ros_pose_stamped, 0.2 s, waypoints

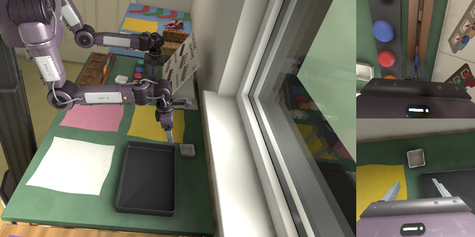R 549 -337 94, 29 -8 -96, -24 -97 0, 85. L 577 218 41, 0 0 -100, 97 -24 0, 5. Base. Camera 246 -1150 846, 29 74 -61, 96 -25 16
right_pose: {position: {x: 0.5485, y: -0.3366, z: 0.0935}, orientation: {x: 0.981, y: -0.121, z: 0.148, w: 0.020}}
right_gripper: {position: 0.0854}
left_pose: {position: {x: 0.5766, y: 0.2183, z: 0.0414}, orientation: {x: 0.789, y: 0.615, z: -0.001, w: 0.001}}
left_gripper: {position: 0.0049}
base: {forward: 0.0000, left: 0.0000, turn_left: 0.000}

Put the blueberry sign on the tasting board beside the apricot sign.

right_pose: {position: {x: 0.5484, y: -0.3367, z: 0.0936}, orientation: {x: 0.981, y: -0.121, z: 0.148, w: 0.020}}
left_pose: {position: {x: 0.5763, y: 0.2176, z: 0.0546}, orientation: {x: 0.788, y: 0.615, z: 0.000, w: 0.001}}
left_gripper: {position: 0.0037}
base: {forward: 0.0001, left: 0.0002, turn_left: 0.000}
